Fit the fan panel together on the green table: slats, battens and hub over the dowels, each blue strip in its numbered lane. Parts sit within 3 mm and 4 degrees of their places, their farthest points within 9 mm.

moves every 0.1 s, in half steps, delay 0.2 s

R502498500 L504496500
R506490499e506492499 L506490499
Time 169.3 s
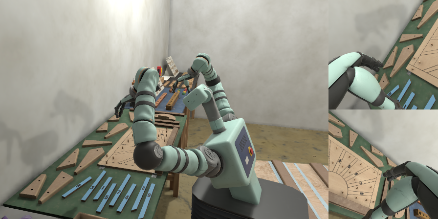C519 R528581559500600500411500546081t513490603i518589604m503590605e580571606 L467587473500600500589500454081t513510603i518411604m503410605e493591406

R508474497500500502500e522472494 L508474497500500502500e504480500
R512458495e531452491 L512456497e510460495
R512448497502500502500e533442491 L512446497500500502500e516446495
R508442499e529440487 L508440497e514442497
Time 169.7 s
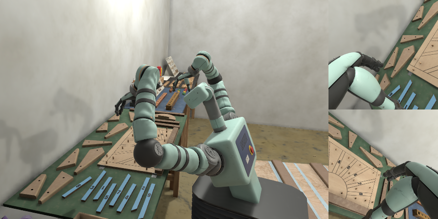C519 R528577559500600500411500546081t513490603i518589604m503590605e583568605 L468583472499600500589501454081t513510603i518411604m503410605e494589406

R502448500e521448490 L502446500e510448499
R498458502e516454495 L498458502e510452497
R498464502e514456497 L498464502e512454495
R500460502e516456497 L500460502e512454495
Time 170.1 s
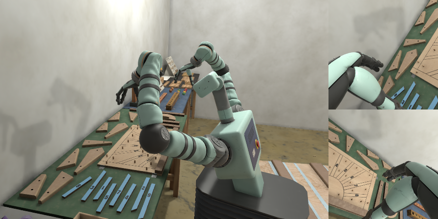C519 R529565558499600501411499546081t513490603i518589604m503590605e590554602 L469571472499600500589501454081t513510603i518411604m503410605e498576405

R502462502e514456497 L502460502e510456495
R500462502e512456497 L502462502e510454497
R498464502498500500500e512456495 L498464502e508454497
R496472502e510460499 L496472502500500498500e508460497
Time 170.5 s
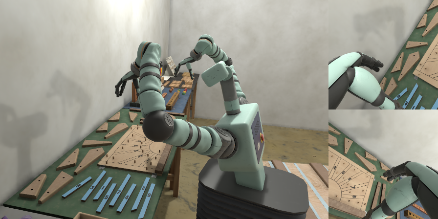C519 R529557559499600501411499546081t513490603i518589604m503590605e594544601 L469563472499600500589501454081t513510603i518411604m503410605e501566403

R494488505e504474502 L496488504e504474498
R496498504500500498500 L498498504
hold
L500496500
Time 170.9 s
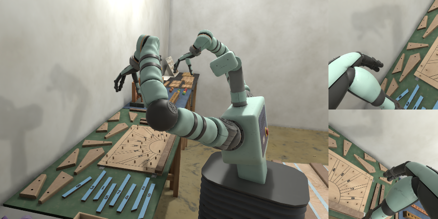C519 R528553559500600500411500546081t513490603i518589604m503590605e596535600 L468559472500600500589500454081t513510603i518411604m503410605e503557402

hold
hold
B500498500
B502494502
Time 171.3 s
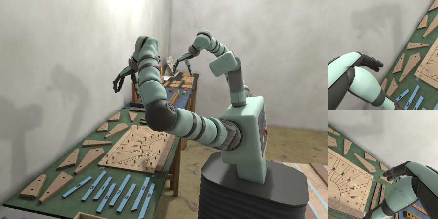C519 R527553559501600500411500546081t513490603i518589604m503590605e596535600 L467559473500600500589500454081t513510603i518411604m503410605e502557402

B504488504
B506481505
B507474506
L507494507 B509468508
